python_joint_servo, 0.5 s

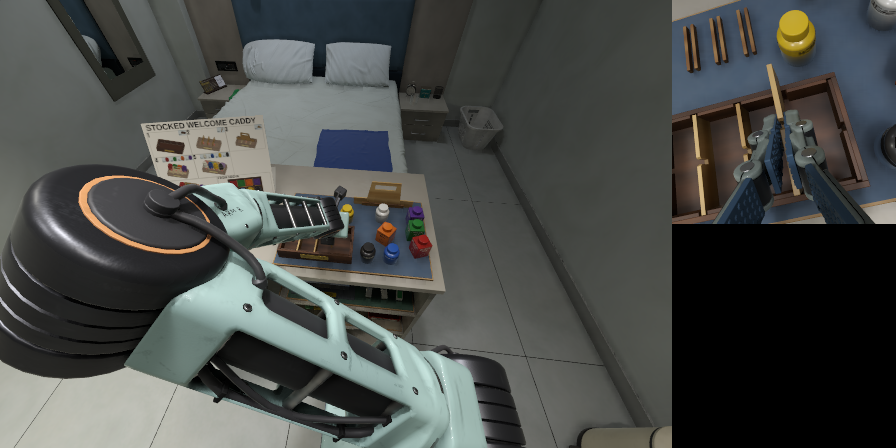R joints -91 48 -64 133 -66 -19 -64, 472 210 889, 58 1 -82, 1 -100 -1, 4. Torso joints 347. Base. Camera -4 144 1479, 64 8 -76, 12 -99 0
arm.servo_j([-1.584, 0.843, -1.117, 2.313, -1.151, -0.333, -1.111])
arm.gripper.move(0.004)
torso.move(0.347)
base.move(0.000, 0.000, 0.000)

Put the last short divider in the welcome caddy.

arm.servo_j([-1.598, 0.894, -1.123, 2.330, -1.081, -0.378, -1.151])
arm.gripper.move(0.000)
